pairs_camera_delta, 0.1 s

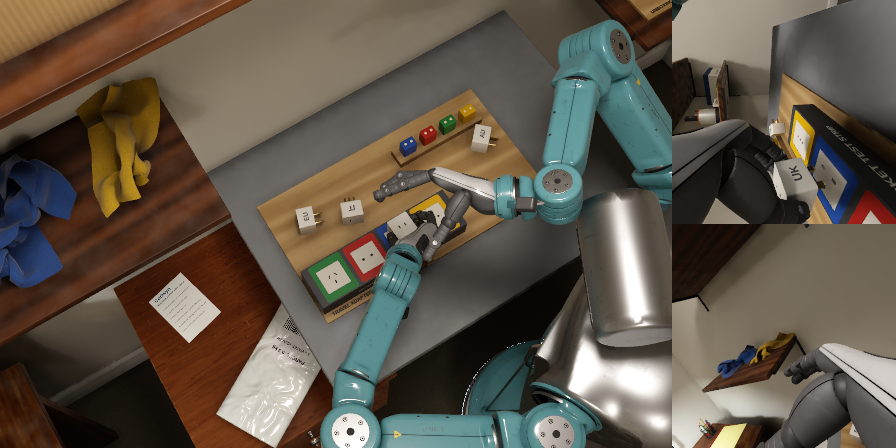R 102 -1 1181, -77 63 11, -57 -75 33, 96, tips 15 -12 123, 21 106 124, 4 106 125. L 134 12 1575, -33 -26 91, -85 50 -16, 38, tips 15 -19 124, 21 -72 125, 4 -73 125. Base. Camera 2421, -4 -38 -92

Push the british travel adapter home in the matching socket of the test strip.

R: position x=+0 y=+0 z=+0 | L: position x=-1 y=+0 z=+0 rotation rx=+0.3 ry=-0.1 rz=+0.3 grip=-15 thumb thumb_x=+2 thumb_y=-27 thumb_z=-7 index index_x=+0 index_y=+18 index_z=-5 middle middle_x=+1 middle_y=+9 middle_z=-3 | base forward=+0 left=+0 turn_left=+0.0
